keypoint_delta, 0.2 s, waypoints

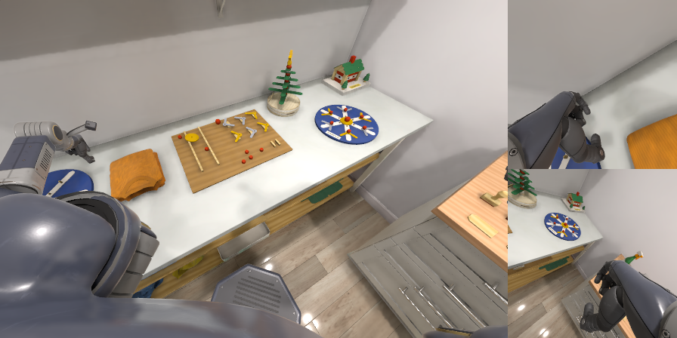R 392 232 127, 0 100 0, 59 0 81, 26, tips 17 19 107, 16 75 107, 6 44 74, -10 40 66, -21 39 60. L -656 515 453, -6 100 1, 64 5 -76, 26, tips 17 -19 107, 16 -75 108, 6 -44 74, -10 -40 66, -21 -39 60. Base. Head 16 53. Camera 585, 0 80 60, 100 0 0

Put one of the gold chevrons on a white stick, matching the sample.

R500500500t500500500i499500501m500500500r500500499l500500500 L530500525493501494501499511t500501500i500501500m500500500r500500500l500500500 B500500500 E500500
